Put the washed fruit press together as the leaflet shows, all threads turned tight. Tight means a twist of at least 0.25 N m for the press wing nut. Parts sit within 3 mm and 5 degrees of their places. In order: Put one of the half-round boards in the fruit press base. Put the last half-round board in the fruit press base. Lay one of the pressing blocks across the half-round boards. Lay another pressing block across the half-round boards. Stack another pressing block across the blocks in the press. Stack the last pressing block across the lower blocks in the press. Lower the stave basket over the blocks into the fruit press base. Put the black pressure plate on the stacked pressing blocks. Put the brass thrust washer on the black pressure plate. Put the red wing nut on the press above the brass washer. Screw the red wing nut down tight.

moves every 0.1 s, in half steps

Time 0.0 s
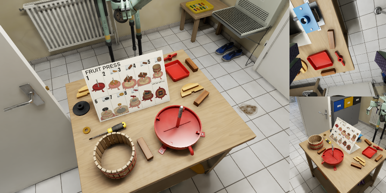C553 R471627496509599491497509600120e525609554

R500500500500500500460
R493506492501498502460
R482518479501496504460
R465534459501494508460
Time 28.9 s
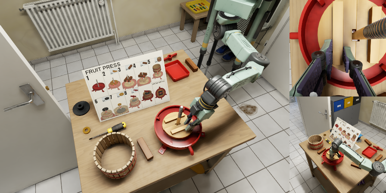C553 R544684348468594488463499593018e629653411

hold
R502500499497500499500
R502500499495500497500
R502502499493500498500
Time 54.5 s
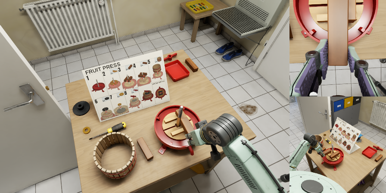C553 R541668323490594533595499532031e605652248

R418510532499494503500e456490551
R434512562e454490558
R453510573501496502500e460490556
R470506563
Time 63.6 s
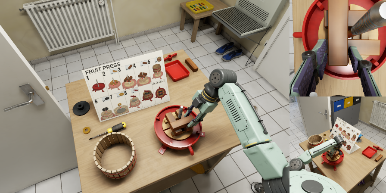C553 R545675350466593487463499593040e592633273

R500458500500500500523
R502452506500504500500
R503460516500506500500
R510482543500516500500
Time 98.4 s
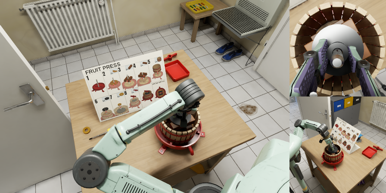C553 R533666353504595530599500486035e457632287

hold
hold
R500500500500500500512
R500498500
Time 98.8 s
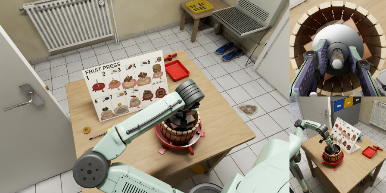C553 R533666353504595530599501486037e457632288

hold
R500496500500500500528
R499476498
R499452498500498500500
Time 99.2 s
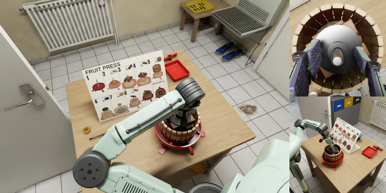C553 R533662352504595531599500486064e457631288

R494424500496488499500e518454498
R485410501492476501500e525438494
R461426505490466501500e521446487
R437460506487462500500e509468476
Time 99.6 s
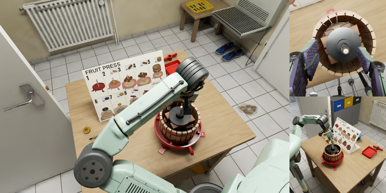C553 R527646353498597525600500506068e462620286

R409496512487456498500
R393522513486454496500
R384536514486456496500
R384542512488460496500
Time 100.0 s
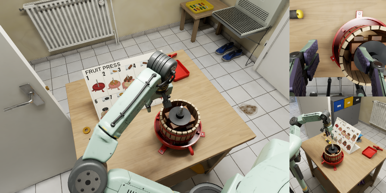C553 R504651356495599513593499538068e459622279

R385542509491464497500e482522466
R384544507491466497500e485520467
R384546507492470496500
R388546506492474496500
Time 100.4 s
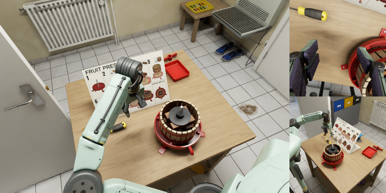C553 R479661357497600505581499559068e455628273

R386548505495478497500
R387548504497484499500e487530485
R387552502497488499500e489528487
R388552500498492501500e490528491
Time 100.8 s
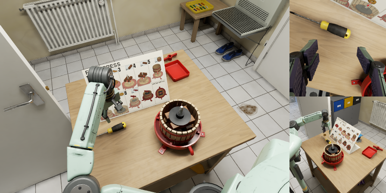C553 R454672357499600502573499568068e452634270

R387554498500494500500e489532493
R392552498e491530499
R392552498501498502500
R390552499501498502500
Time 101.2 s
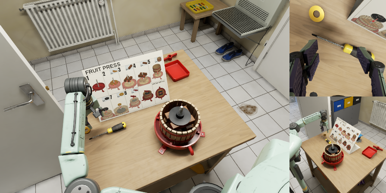C553 R430683356500600501571499571068e450642270

R403548501501496502500
R421540503498494501500
R442528505
R464516506501498502500
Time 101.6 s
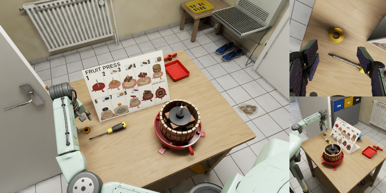C553 R414691356501600500568499573068e450647275

R482508504501498502500
hold
hold
hold
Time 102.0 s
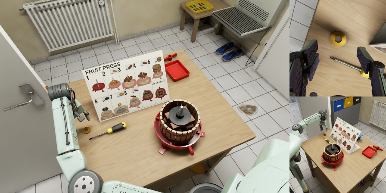C553 R413691357500600500568500574068e450647276

R501522502501500502493e498504494
R503550503501500502485e496516489
R503566501
R503564501
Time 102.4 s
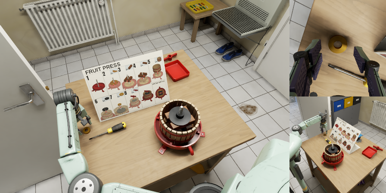C553 R413702357500600500568500574054e449651275

R501550502
R500534500500500500479
R500514500
hold
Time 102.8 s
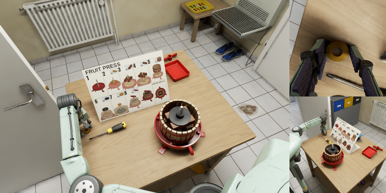C553 R413708357500600500568500574039e449655274

hold
hold
R500482500
R506464500500502500491
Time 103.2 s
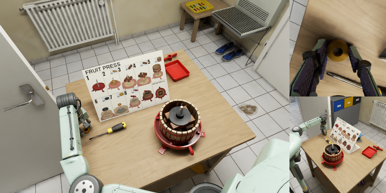C553 R413706357500600500568500573038e449655274

R530448501500510500500e503470489
R556442502500520500500e502466482
R583436504500530500500e502464482
R605434505499538498500
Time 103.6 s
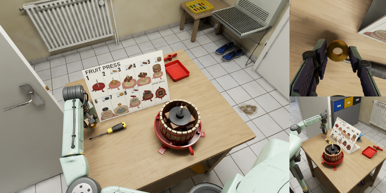C553 R427693358499600501579500561038e449648271

R613436502499542498500
R613434504499542498500e509454495
R613436502497540499500e515438499
R613436502497540499500e515448506
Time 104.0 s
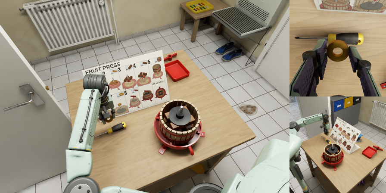C553 R452679358499600501594501534038e451638270

R613438502499538498500e513462513
R616438501499538498500e513468521
R616438499499534498500e515470527
R616438499499532498500e517468532
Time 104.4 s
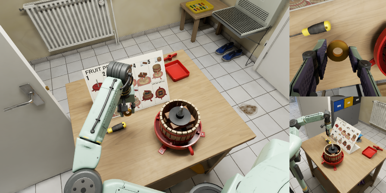C553 R476666358499600501600501508038e454630273

R614442495499528498500e520466533
R618442492499524498500e525462536
R618446488499518498500
R619448483499512498500e525472544
